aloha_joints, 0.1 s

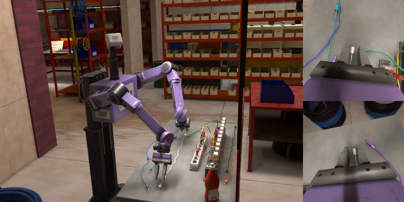R joints 119 29 17 90 -73 -72 -26, 549 -444 55, 9 -63 -77, -99 -14 0, 27. L joints 117 2 31 95 -39 -90 11, 460 200 54, -9 64 -77, 99 14 0, 27. Torso joints 676. Base. Camera 1113 -1666 859, -42 86 -29, 91 42 -5
[2.049, 0.033, 0.539, 1.653, -0.688, -1.573, 0.197, 0.29, 2.085, 0.513, 0.295, 1.564, -1.274, -1.261, -0.446, 0.29, 0.676, 0.000, 0.000, 0.000]

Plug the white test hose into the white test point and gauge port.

[2.048, 0.033, 0.539, 1.653, -0.690, -1.571, 0.198, 0.29, 2.081, 0.507, 0.294, 1.563, -1.273, -1.263, -0.439, 0.29, 0.676, 0.000, 0.000, 0.000]
